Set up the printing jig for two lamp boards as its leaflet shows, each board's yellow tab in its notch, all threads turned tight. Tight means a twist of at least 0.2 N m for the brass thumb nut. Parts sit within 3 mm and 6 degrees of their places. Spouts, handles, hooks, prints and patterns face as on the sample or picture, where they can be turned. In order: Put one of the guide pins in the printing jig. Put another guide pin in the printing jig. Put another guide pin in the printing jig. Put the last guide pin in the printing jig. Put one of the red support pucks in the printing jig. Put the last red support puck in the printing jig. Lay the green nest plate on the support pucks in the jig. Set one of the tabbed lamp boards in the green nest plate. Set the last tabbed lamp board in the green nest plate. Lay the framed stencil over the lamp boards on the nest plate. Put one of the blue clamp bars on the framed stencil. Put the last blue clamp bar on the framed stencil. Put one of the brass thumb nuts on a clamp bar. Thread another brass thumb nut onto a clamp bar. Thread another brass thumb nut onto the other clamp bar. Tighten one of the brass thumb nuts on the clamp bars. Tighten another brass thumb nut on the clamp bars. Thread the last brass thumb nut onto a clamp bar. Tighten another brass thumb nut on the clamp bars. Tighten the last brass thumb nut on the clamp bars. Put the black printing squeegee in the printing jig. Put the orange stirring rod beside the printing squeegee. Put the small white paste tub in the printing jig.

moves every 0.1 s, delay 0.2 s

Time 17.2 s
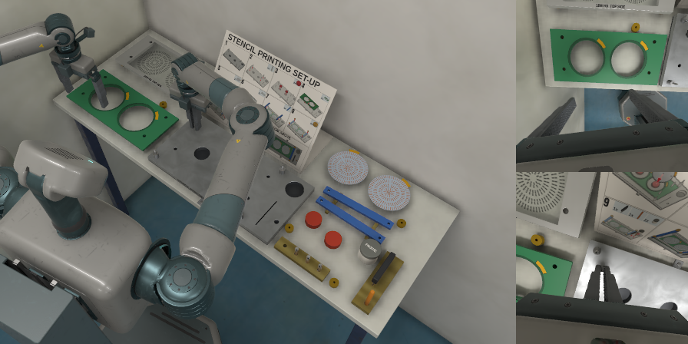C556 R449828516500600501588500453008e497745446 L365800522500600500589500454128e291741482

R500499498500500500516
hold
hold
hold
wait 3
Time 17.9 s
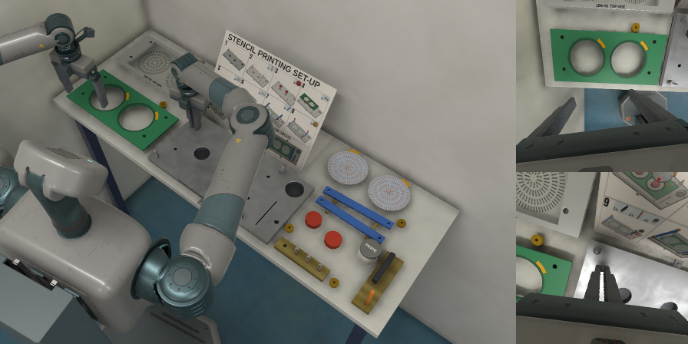C556 R449828516501600501588500453024e497745446 L365800522500600500589500454128e291741482

R501497499
R501494498
R501486498
R501475497
R505471491
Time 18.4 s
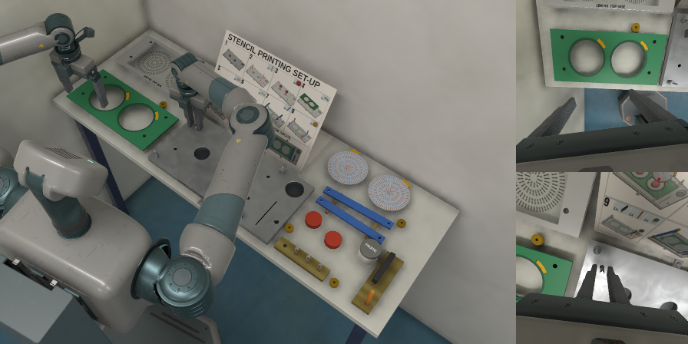C556 R449826515501600501588500453024e497745446 L365800522500600500589500454128e291741482

R511475483
R521484470499500501500
R530493456
R539497445499501501500
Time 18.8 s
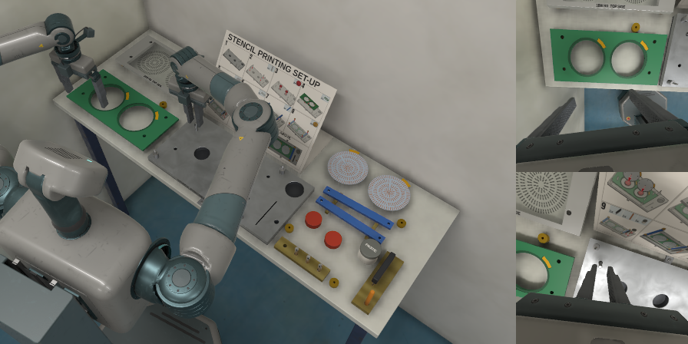C556 R451819512501600501588500453024e504739443 L365800522500600500589500454128e291741482

R543499438
R545499434
R545499433499501500503e558491456
R546499432499502500500
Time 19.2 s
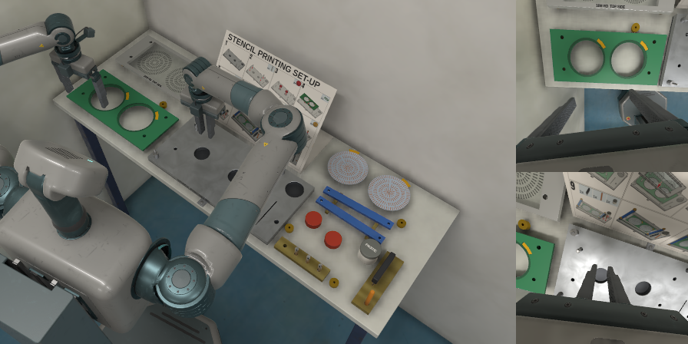C556 R463818495500600501588501452024e525736432 L365800522500600500589500454128e291741482

R546499433
R546500432
R546500433499501500500
R546500432499501500500e545498439
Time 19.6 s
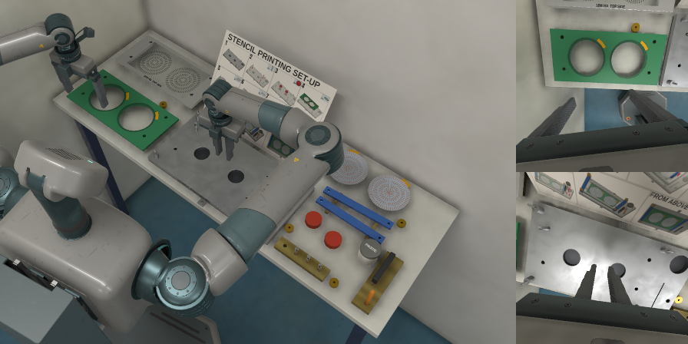C556 R479818474500600501587501451027e543734415 L365800522500600500589500454128e290741482

R546500433499502500500e542498435
R546499433
R546500433
R546499433499501500500
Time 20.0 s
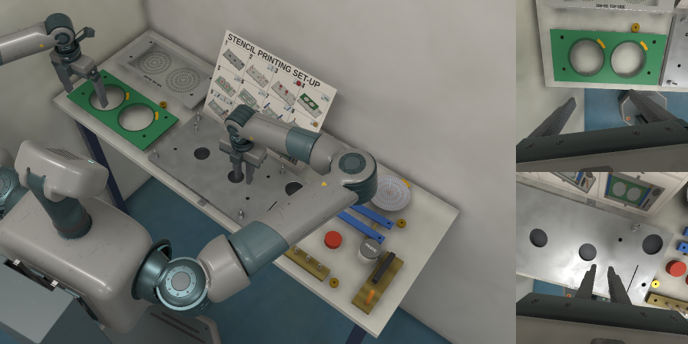C556 R494818452500600501586501449027e559733393 L365800522500600500589500454128e290741482

R546500433e527507418
R546500432499502500500e522509413
R546500433e516510410
R543499437e509513414
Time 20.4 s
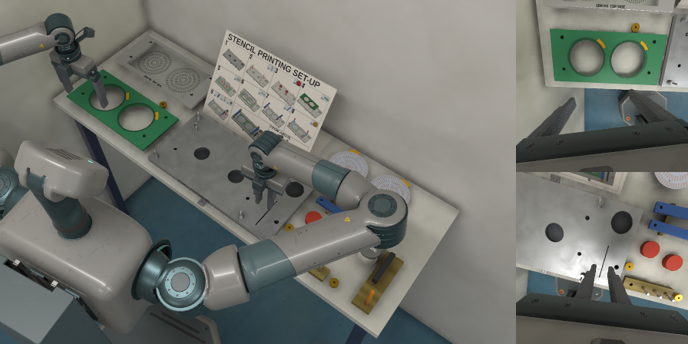C556 R510818430499600501586501448027e569735365 L365800522500600500589500454128e290741482

R539500443499501499500e504513420
R531500454499501499500e500512435
R522500467e498508454
R513499480
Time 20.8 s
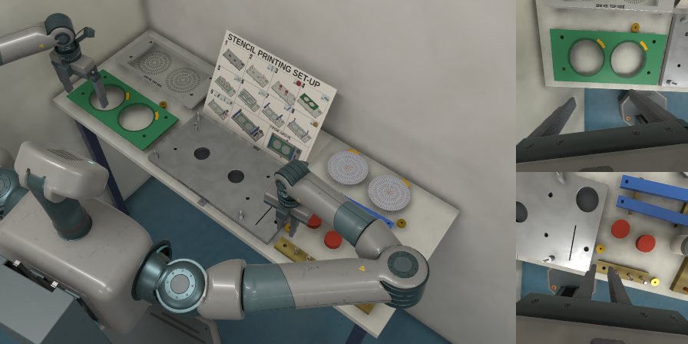C556 R524818410500600501585501447027e571740337 L365799521500600500589500454128e290741482

hold
R502499496
hold
hold
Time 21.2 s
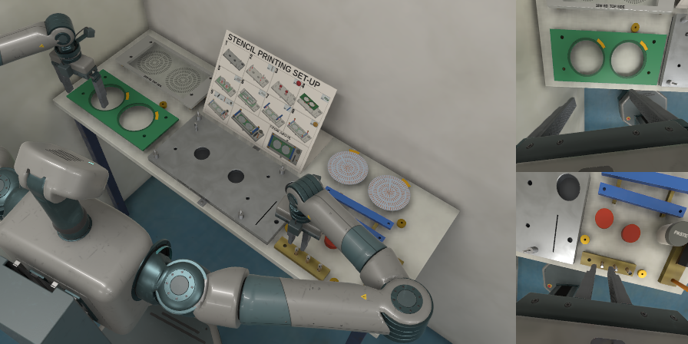C556 R529818403500600500585500447027e571741330 L365800522500600500589500454128e291741482

hold
hold
R499500500
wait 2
R499499499
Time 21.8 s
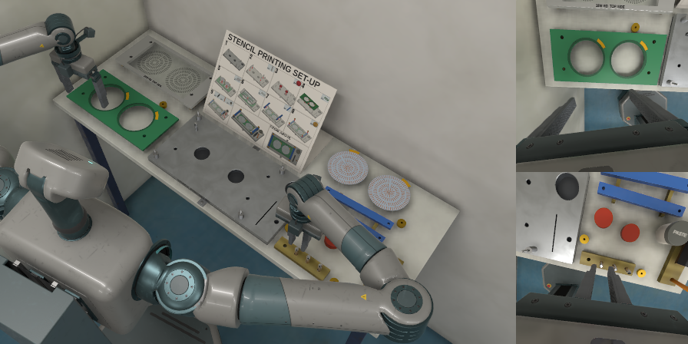C556 R529818403500600500584500446027e571741330 L365800522500600500589500454128e291741482

R499499499
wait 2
R499504499
R499510499
R499520499
R500526499501501500500
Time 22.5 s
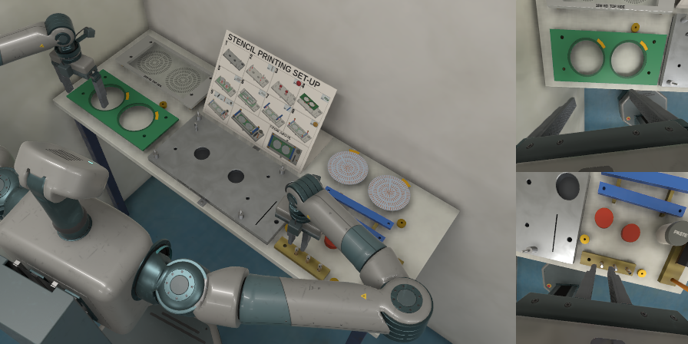C556 R528819403500600500584500446027e571741331 L365800522500600500589500454128e291741482

R500525499
R500520499
R500512499
R499505499
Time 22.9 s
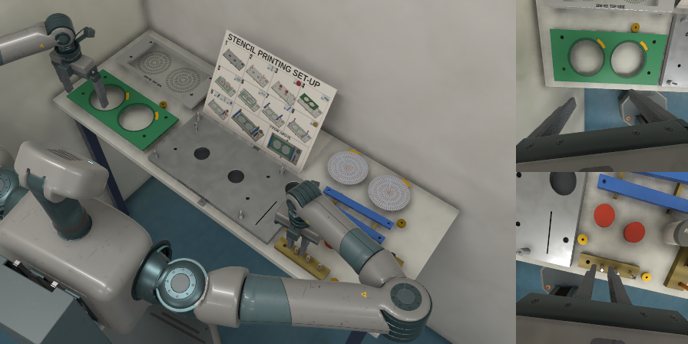C556 R528827403500600500584500446027e571744331 L365800522500600500589500454128e291741482

hold
hold
hold
R500499499500500500472
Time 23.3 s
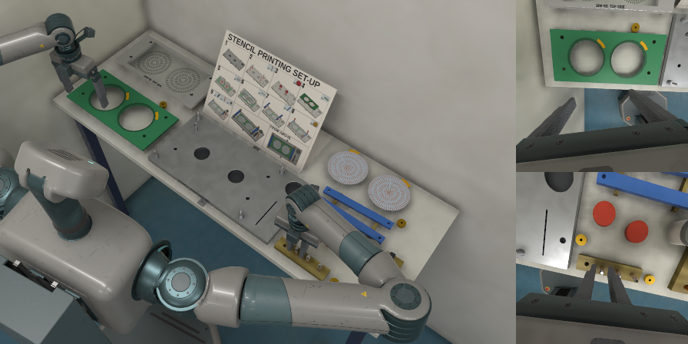C556 R528829403500600501584500446027e571745331 L365800522500600500589500454128e291741482

hold
hold
hold
hold
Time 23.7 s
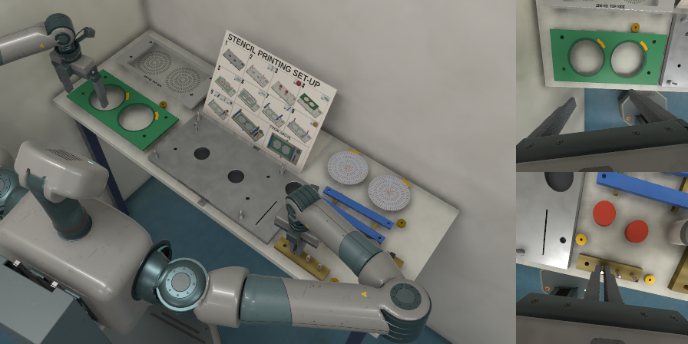C556 R528829403500600501584500446008e571745331 L365800522500600500589500454128e291741482

hold
R500494499
R499487499
R499474500
R497464502
R491458508e500481513
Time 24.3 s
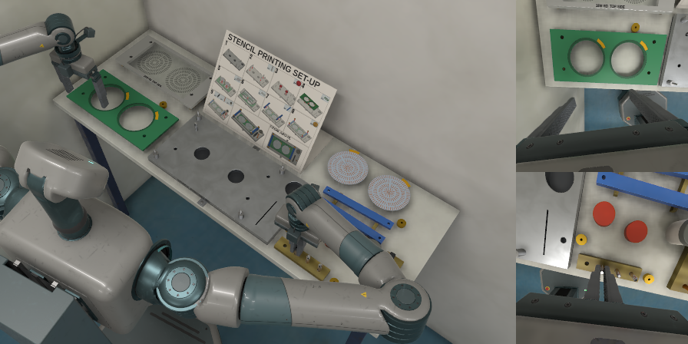C556 R528825403500600501584500446008e571744331 L365800522500600500589500454128e291741482

R482460516e501476528
R469470529500499500500
R459481540
R450491548500498500500
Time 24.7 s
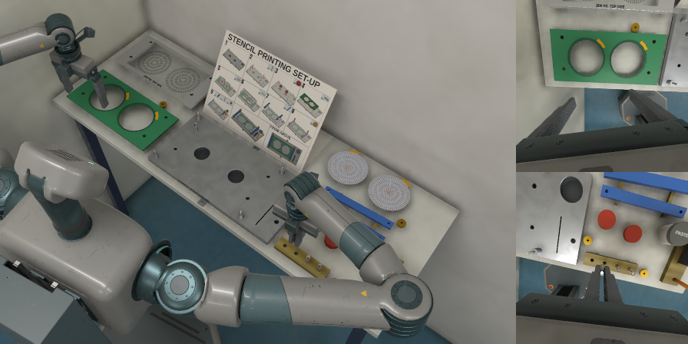C556 R525814407500600501584500446008e571737338 L365800521500600500589500454128e291741482

R445497552e487481593
R443499554500498501500e480484594
R442499554e474485590
R442499555e469491586
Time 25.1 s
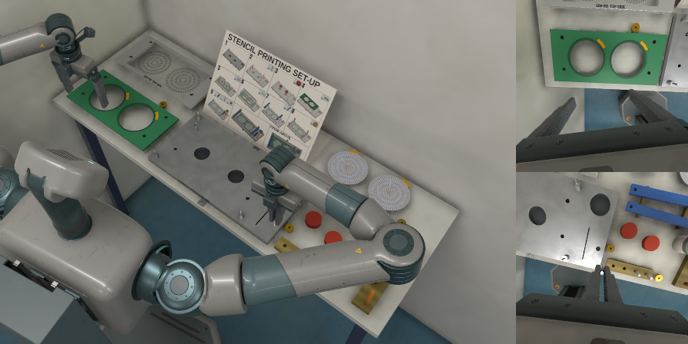C556 R509811423501600500585499447008e567730368 L365800522500600500589500454128e291741482

R442499555501499501500e463493582
R443499555e459496577
R443500555501498500500e456497572
R443499555e452500568
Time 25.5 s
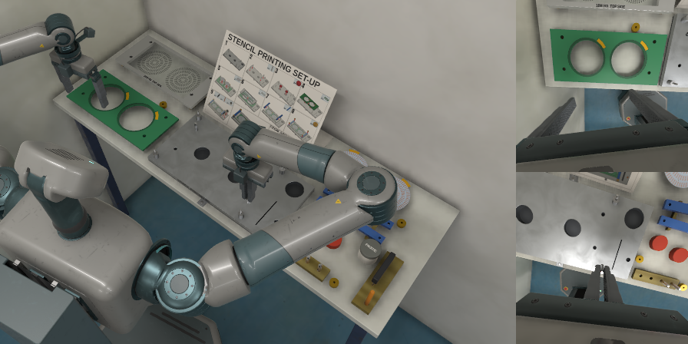C556 R489810441500600499586500448008e555727397 L365800522500600500589500454128e291741482

R443499555501498500500e449501563
R443499554e447503558
R444499554e445503553
R444499555502499501500e443506549
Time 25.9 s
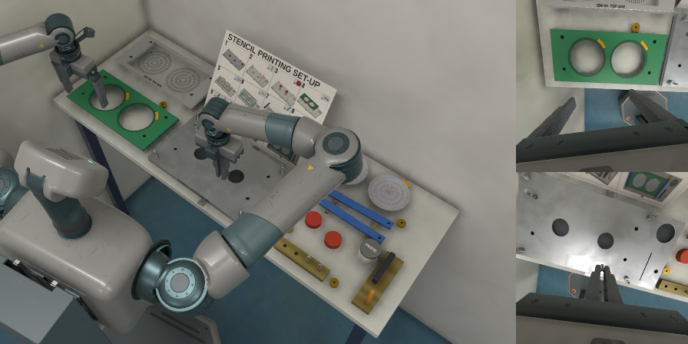C556 R467811462501600499587499450008e538727419 L365800522500600500589500454128e290741482

R444500555502498501500e442509545
R445505554e439511542
R448511552501498500500
R455520545
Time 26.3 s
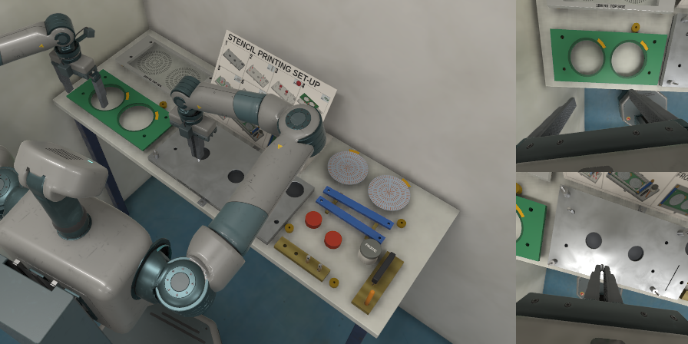C556 R450811478500600500587500451008e518729435 L365800522500600500589500454128e291741482

R464527536
R477527524
R488521513
R497511506
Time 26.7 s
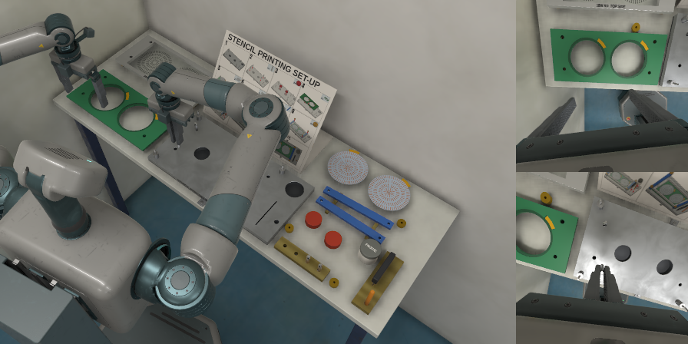C556 R435818493500600499588499452008e501735444 L365800522500600500589500454128e291741482

R500504501
hold
hold
hold
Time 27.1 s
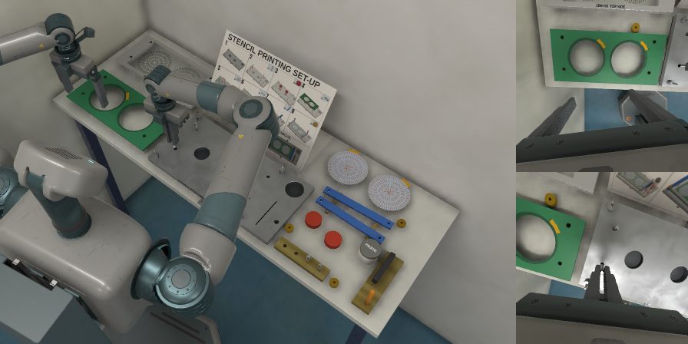C556 R433822496500600500588500452008e500738445 L365800522500600500589500454128e291741482

hold
hold
R502499498
hold
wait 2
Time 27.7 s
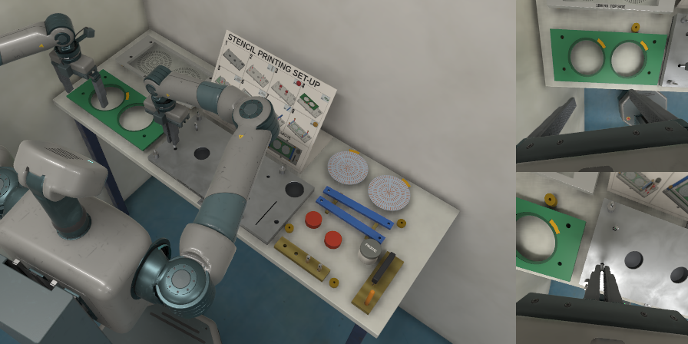C556 R433822496500600500588500452008e500738445 L365800522500600500589500454128e291741482

hold
R500500499
R500501499
R499502498
R500503498
R500505498
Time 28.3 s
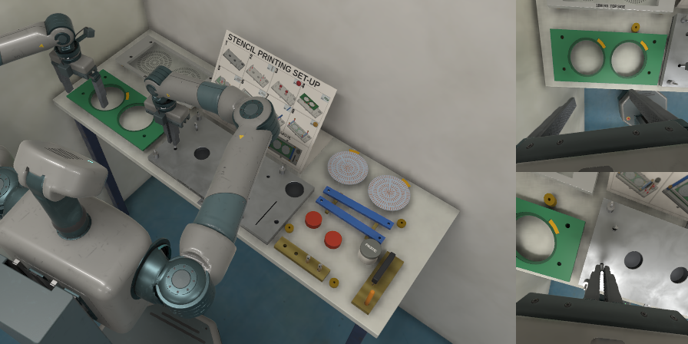C556 R433823496500600500588500452008e500738445 L365800522500600500589500454128e291741482

R500505499
R500506499
R501505499
R501506498
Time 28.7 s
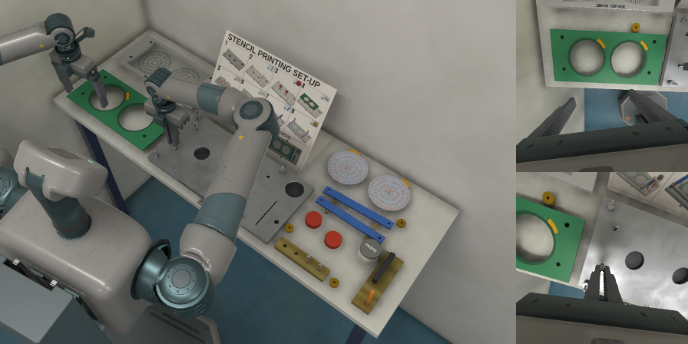C556 R433824496500600500588500453008e500739445 L365800522500600500589500454128e291741482

R501507498
R501509498
R500508499
R500509499
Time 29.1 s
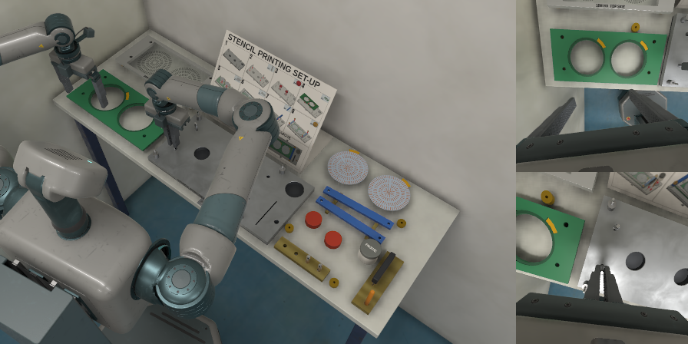C556 R433826496500600500588500453008e500740445 L365800522500600500589500454128e291741482

R500509499
R501508498
hold
hold
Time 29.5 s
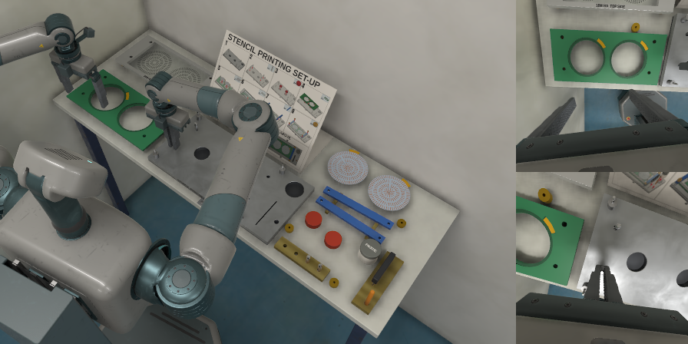C556 R433828496500600500588500452009e499741445 L365800522500600500589500454128e291741482

R500499499
hold
hold
hold
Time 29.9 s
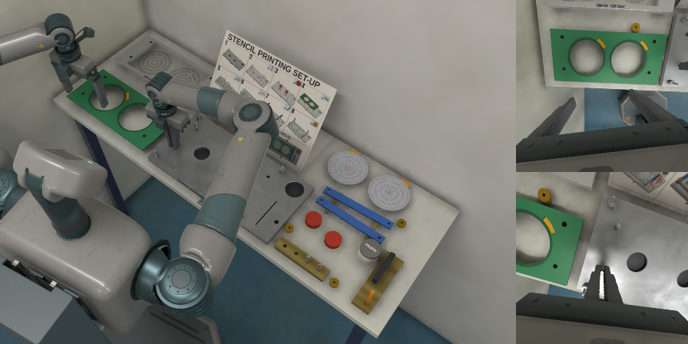C556 R433828496500600500588500453008e499741445 L365800522500600500589500454128e291741482

R500499498
hold
hold
hold
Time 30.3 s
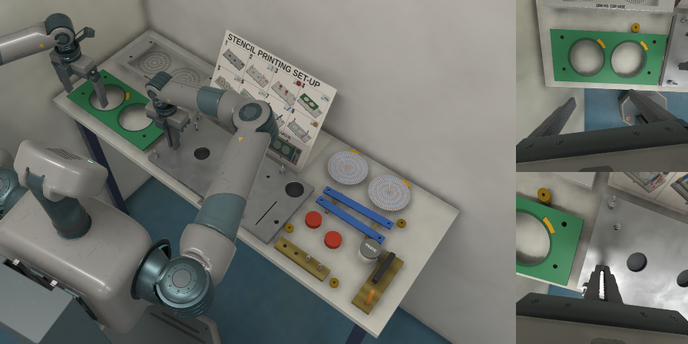C556 R433828496500600500588500452008e499741445 L365800522500600500589500454128e291741482

R500499498500500500516
hold
hold
R501499499
hold
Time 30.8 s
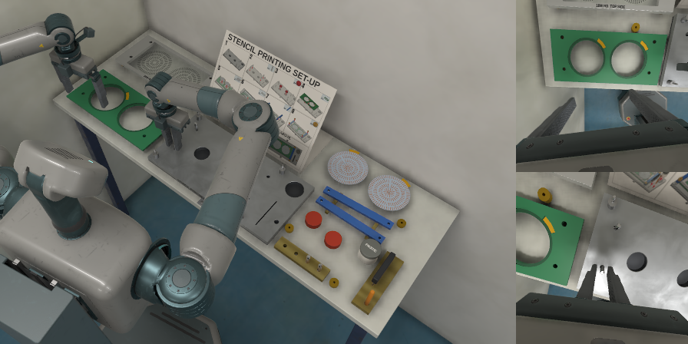C556 R433828495500600500588500453024e499741445 L365800522500600500589500454128e291741482

R501497499
R501494499
R501485498500500501500
R502474497
R507470492
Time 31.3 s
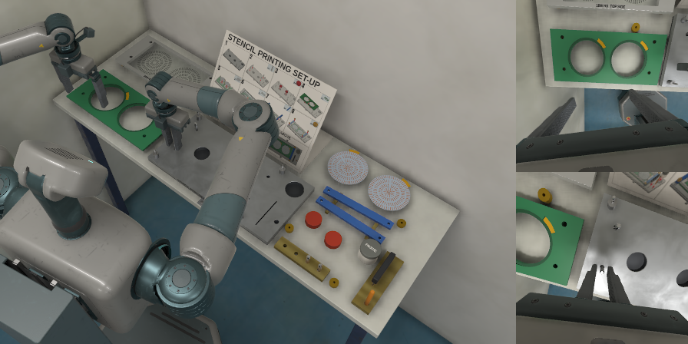C556 R433826496500600500588500452024e500740445 L365800522500600500589500454128e291741482

R515474484
R528483472
R541491460500501500500
R551496451
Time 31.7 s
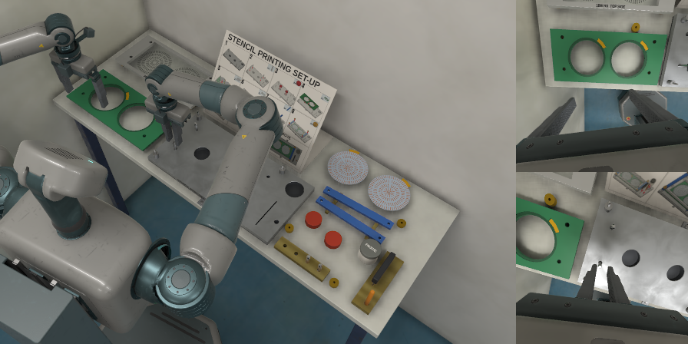C556 R436818493499600500588501452024e506735442 L365800522500600500589500454128e291741482

R556498445e560493463
R558499443499501500500e560493458
R558499442499501500503e558494454
R559500441499502500500e557496449
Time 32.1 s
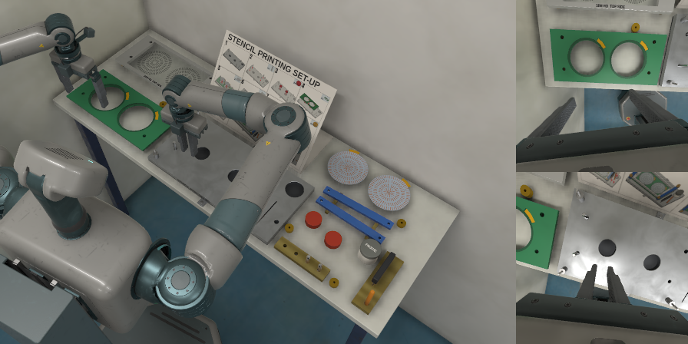C556 R452817477499600501588501452024e526732430 L365800522500600500589500454128e291741482

R559500441
R560500441
R560499441499501500500
R560500441e547502430
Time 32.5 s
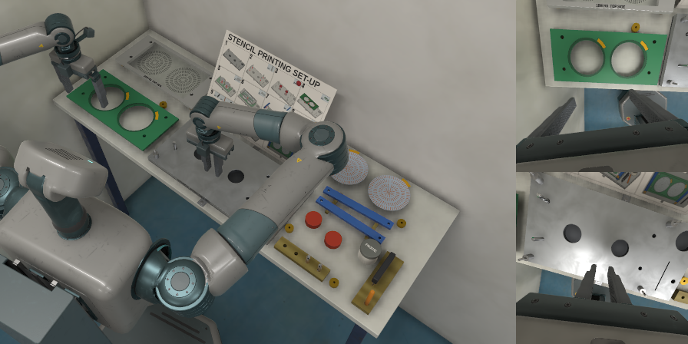C556 R475817456499600501587501450027e546731412 L365800522500600500589500454128e290741482

R559500441499502499500e544502425
R559500441e538505422
R559500441e534507416
R559500441499501500500e529509410
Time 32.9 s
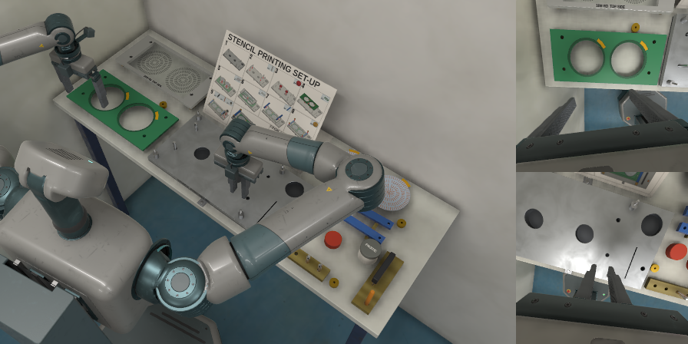C556 R492817440499600501586501449027e561731387 L365800522500600500589500454128e290741482

R559500442e523513406
R558501442499502500500e516514404
R558501442
R555501445
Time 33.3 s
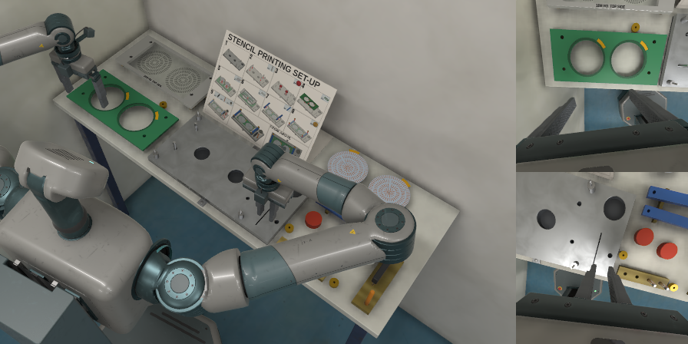C556 R512817421499600501585501448027e570735355 L365800522500600500589500454128e290741482

R551502449500501499500
R541502459
R530501470
R518500482
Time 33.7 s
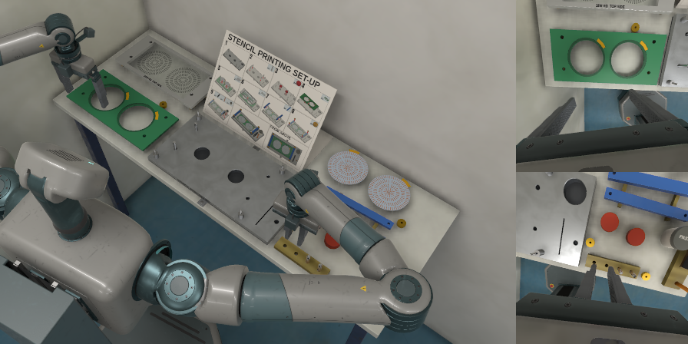C556 R530818403499600501585502447027e570742325 L365799521500600500589500454128e291741482

hold
hold
hold
hold
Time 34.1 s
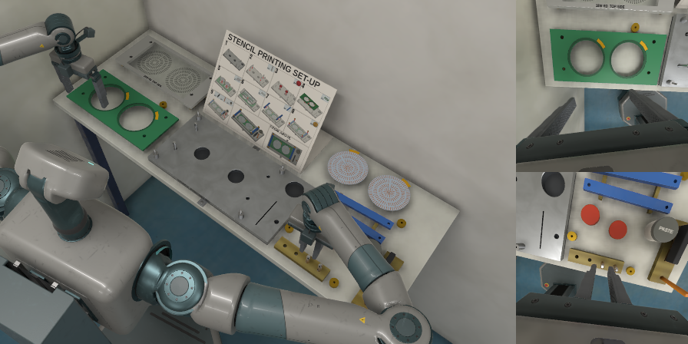C556 R536818397499600501585501447027e569744318 L365800522500600500589500454128e291741482

hold
hold
R499500500
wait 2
R499499499
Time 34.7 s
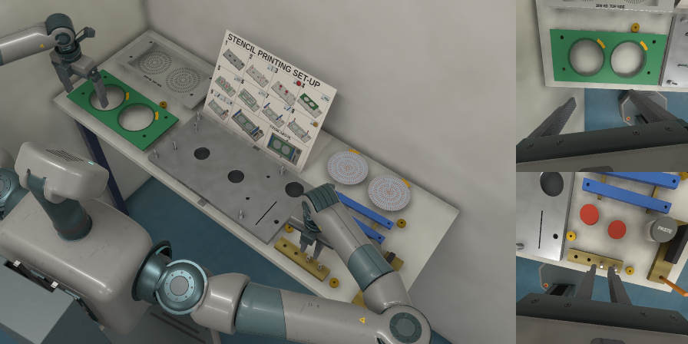C556 R536818397500600501584501447027e569744318 L365800522500600500589500454128e291741482

R499499499
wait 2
R499504499
R499510499
R499519499
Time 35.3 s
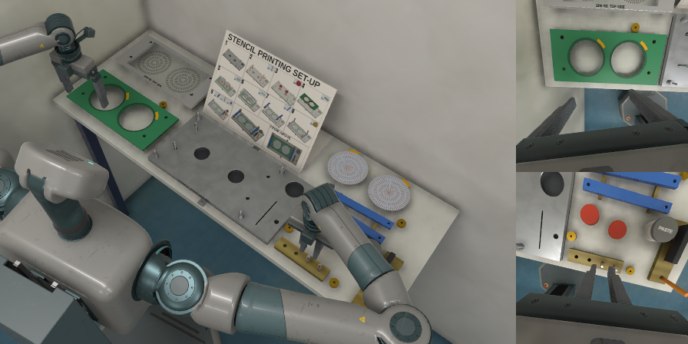C556 R536818398500600501584501446027e569744319 L365800522500600500589500454128e291741482

R500526499499501500500
R500525498
R500520499e501500507
R499511499e501498505
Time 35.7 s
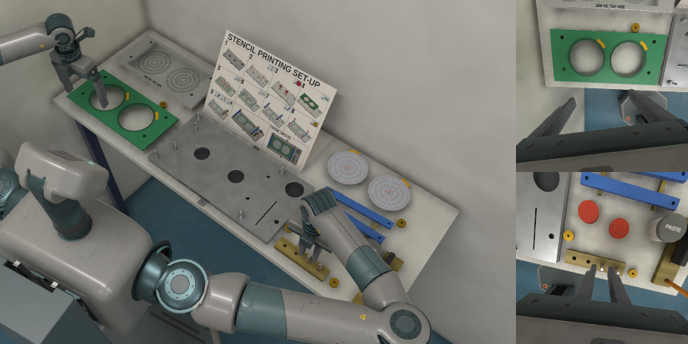C556 R536827397499600499584500446027e569746320 L365800522500600500589500454128e291741482

Re501500503
R499501499
hold
hold
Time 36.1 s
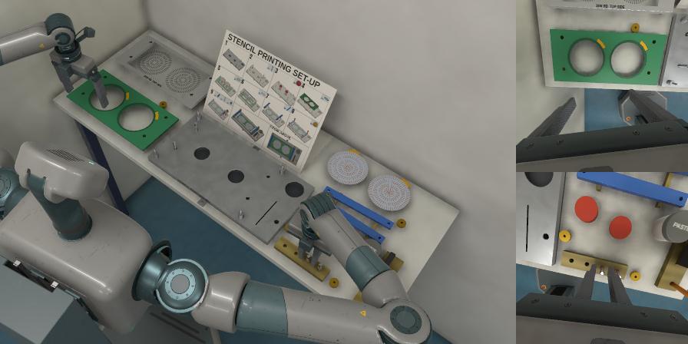C556 R536829397500600500584500446027e569746321 L365800522500600500589500454128e291741482

R500499499500500500472
hold
hold
hold
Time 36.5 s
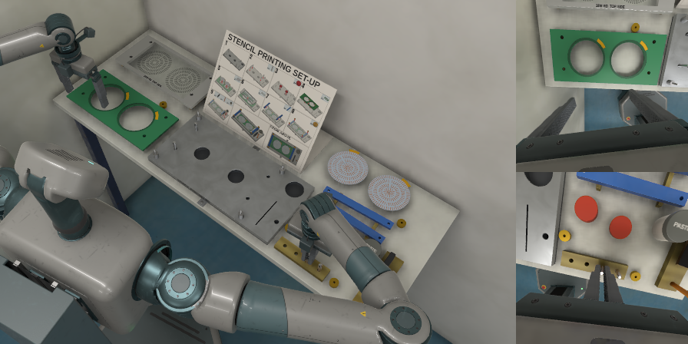C556 R536829397500600500584500446009e569746321 L365800522500600500589500454128e291741482

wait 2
R499494499
R499487499
R499475500
R498465502
